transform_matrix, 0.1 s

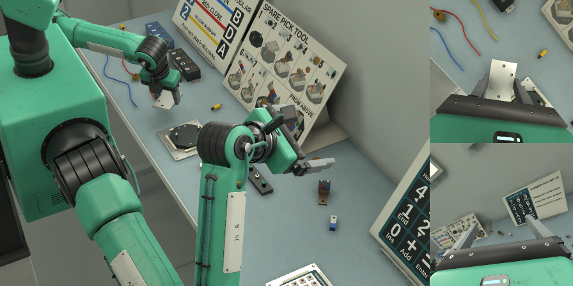R 435 -425 1360, 90 18 -40, 4 -94 -34, 110. L 463 336 954, 24 21 -95, 63 -77 -1, 55. Base. Camera -122 -1189 2125, 33 69 -64, 89 -45 -2
right matrix: 0.439 0.036 0.898 0.435 -0.287 -0.941 0.178 -0.425 0.851 -0.336 -0.403 1.360; gripper: 0.110
left matrix: 0.734 0.634 0.243 0.463 0.598 -0.774 0.210 0.336 0.321 -0.008 -0.947 0.954; gripper: 0.055
base: 0.000 0.000 0.000

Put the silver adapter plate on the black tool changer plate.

right matrix: 0.438 0.037 0.898 0.435 -0.286 -0.941 0.179 -0.425 0.852 -0.335 -0.402 1.360
left matrix: 0.867 0.405 0.289 0.464 0.381 -0.914 0.138 0.286 0.320 -0.009 -0.947 0.954; gripper: 0.043
